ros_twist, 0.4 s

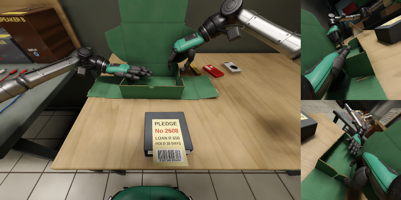R 623 -116 91, 5 10 -99, 4 99 10, 27, tips 16 17 125, 15 75 126, 6 44 71, -10 41 62, -21 39 56. L 591 80 11, -15 -45 -88, -10 89 -44, 31, tips 59 -102 74, 27 -143 97, 4 -153 102, -18 -145 98, -41 -127 80. Base. Head 0 30. Camera 234 -1 332, 65 0 -76, 0 -100 0

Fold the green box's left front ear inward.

right_twist: {linear: {x: -0.018, y: -0.069, z: 0.019}, angular: {x: 0.12, y: 0.10, z: 0.05}}
right_gripper: {position: 0.029}
right_thumb: {thumb_x: -0.001, thumb_y: 0.002, thumb_z: -0.001}
right_index: {index_x: 0.000, index_y: 0.000, index_z: 0.000}
right_middle: {middle_x: 0.000, middle_y: 0.000, middle_z: 0.006}
right_ring: {ring_x: 0.000, ring_y: 0.000, ring_z: 0.007}
right_little: {little_x: -0.001, little_y: -0.001, little_z: 0.003}
left_twist: {linear: {x: 0.000, y: 0.000, z: -0.003}, angular: {x: 0.00, y: 0.00, z: 0.00}}
left_gripper: {position: 0.031}
left_thumb: {thumb_x: -0.005, thumb_y: -0.004, thumb_z: 0.000}
left_index: {index_x: 0.000, index_y: 0.000, index_z: 0.000}
left_middle: {middle_x: 0.000, middle_y: 0.000, middle_z: 0.000}
left_ring: {ring_x: 0.000, ring_y: 0.000, ring_z: 0.000}
left_little: {little_x: -0.001, little_y: -0.003, little_z: -0.005}
cmd_vel: {linear: {x: 0.000, y: 0.000}, angular: {z: 0.000}}
head: {pan: 0.00, tilt: 0.00}
